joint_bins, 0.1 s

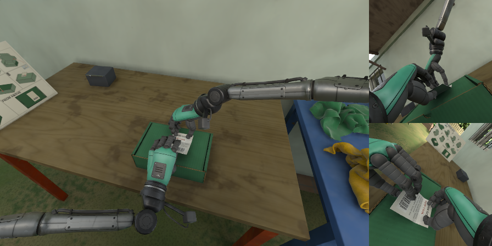R joints 98 27 -116 85 114 -29 -28, 524 8 874, 1 3 -100, 34 94 3, 30, tips 15 24 124, 21 69 125, 4 70 126, -12 70 121, -27 72 109. L joints 46 42 -98 115 113 75 -69, 447 27 896, 86 -21 -47, -46 10 -88, 18, tips 15 -30 124, 21 -63 125, 4 -63 126, -13 -64 122, -27 -66 109. Torso joints 277. Base. Head 0 40. Camera 123 0 1334, 71 0 -71, 0 -100 0

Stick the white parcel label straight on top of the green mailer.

128 128 128 128 128 128 128 79 128 128 128 128 128 128 128 128 128 128 128 128 128 128 128 128 129 128 128 128 128 128 47 128 128 128 128 128 128 128 128 128 128 128 128 128 128 128 128 128 128 128 128 128
